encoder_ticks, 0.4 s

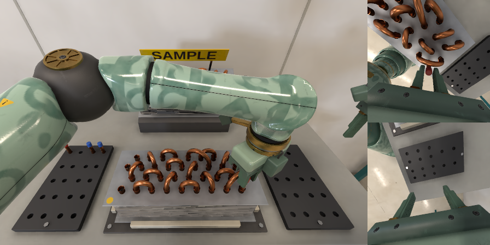R joints 108 76 -87 103 -130 126 -108, 444 -436 223, -1 0 -100, 100 1 -1, 70. L joints 111 -14 -97 82 133 -99 -26, 382 -148 177, 0 0 -100, 51 -86 0, 21. Torso joints 282. Base. Head 0 41. Camera 174 0 526, 76 0 -65, 0 -100 0
3278,2918,1057,3221,571,3481,824,70,3315,1893,946,2976,3561,925,1755,21,282,0,0,2048,2048,2510

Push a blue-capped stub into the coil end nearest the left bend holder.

3278,2918,1057,3221,571,3481,824,70,3364,1912,971,2977,3626,883,1762,21,282,0,0,2048,2048,2510
